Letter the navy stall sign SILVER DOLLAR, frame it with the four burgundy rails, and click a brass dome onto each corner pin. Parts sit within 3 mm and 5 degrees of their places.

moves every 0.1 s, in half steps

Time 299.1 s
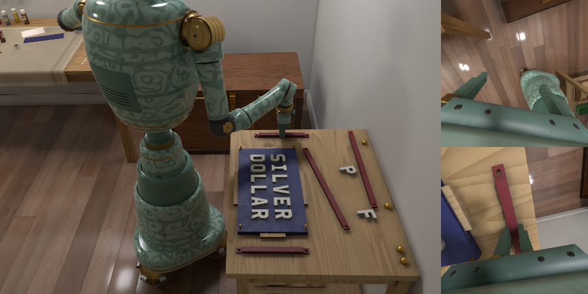C540 R552760570500600500506500600017e492711530 L391746698499600499585500447110e331668667

R495456494
R482448473
R468452451498500502500
R456460434498498502500
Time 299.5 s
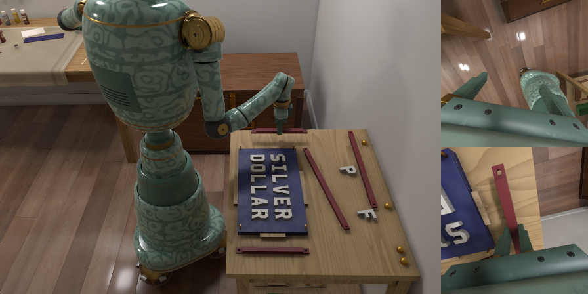C540 R548749563500600500506500600017e489710527 L391746698499600499585500447110e331668667

R451468424e443484449
R451476424e439480449
R454482432500498500500e442476455
R465494447e451480468
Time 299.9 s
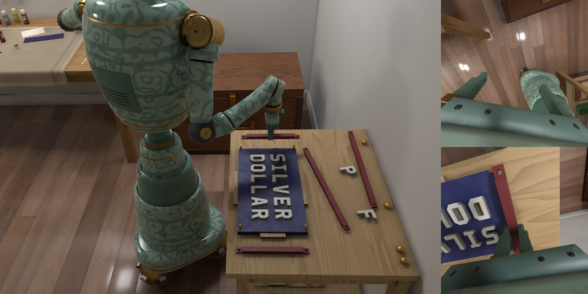C540 R537744548501600500505500600017e476706516 L391746698499600499585500447110e331668667

R477506464e464486483
R488514481498500502500e480494496
R495514492
R500512500
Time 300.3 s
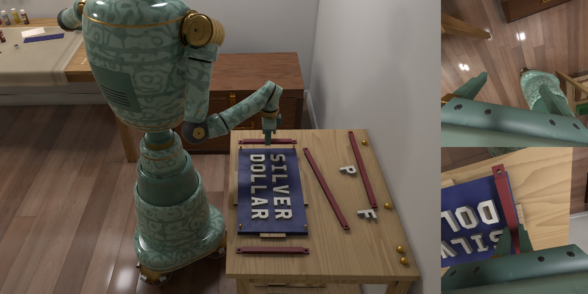C540 R535747545499600500505500600017e471704514 L391746698499600499585500447110e331668667

R500508500
hold
R500502500
R500500500
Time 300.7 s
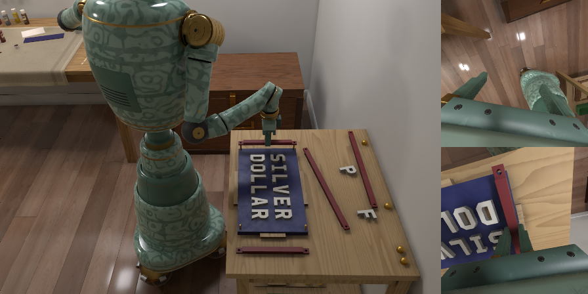C540 R535748545500600500505500600017e471704515 L391746698499600499585500447110e331668667

hold
hold
R500504500
R500508502
R500510502
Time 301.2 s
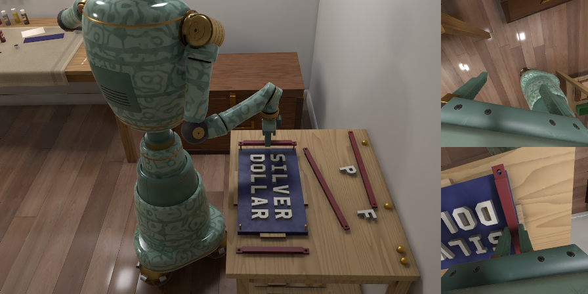C540 R535748545500600500505500600017e471705515 L391746698499600499585500447110e331668667

R500510500
R500510500
R498512500
R500516500
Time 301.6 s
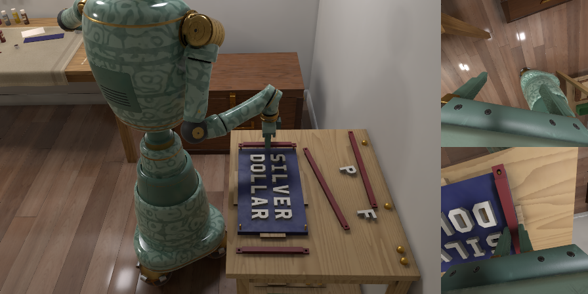C540 R535751545500600500505500600017e470705516 L391746698499600499585500447110e331668667

R500520500
R500520502
R500518502
R500510500
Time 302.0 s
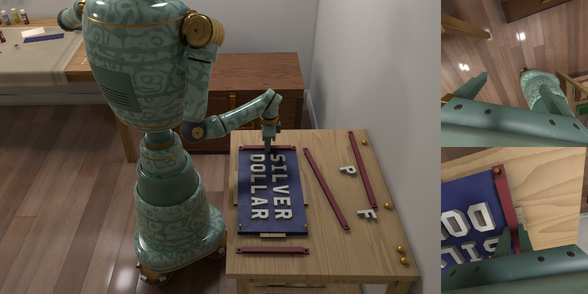C540 R535756545499600499505501600017e470705516 L391746698499600499585500447110e331668667

hold
hold
R500502500500500500510
R500502500500500500509
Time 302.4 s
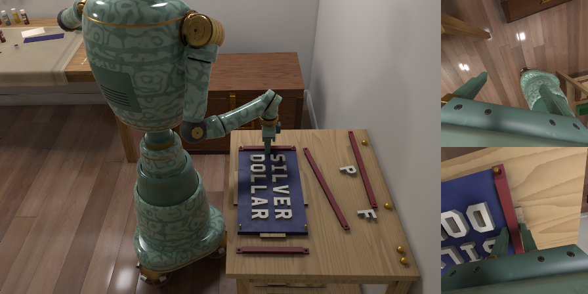C540 R535756545500600500505500600027e469705516 L391746698499600499585500447110e331668667

R500500500
hold
hold
hold
R499478492
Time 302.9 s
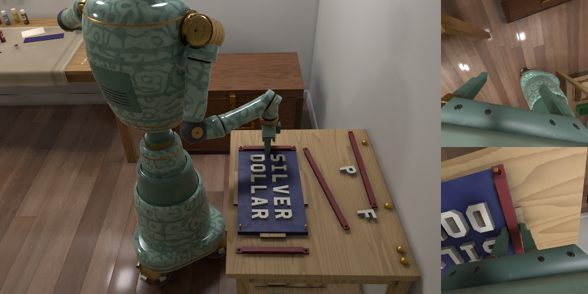C540 R535756545500600500504500600026e469705516 L391746698499600499585500447110e331668667

R498458476500500500504
R497464442e487482469
R498484410e476472460
R497494392e472466458
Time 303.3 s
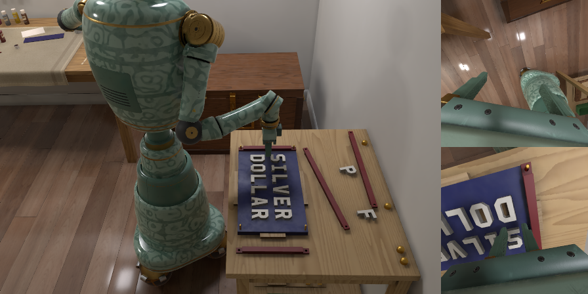C540 R534749531500600500504500600030e467701510 L391746698499600499585500447110e331668667

R496498388e472466460
R496500386e475468466
R496500388e481470469
R496500386e486472473
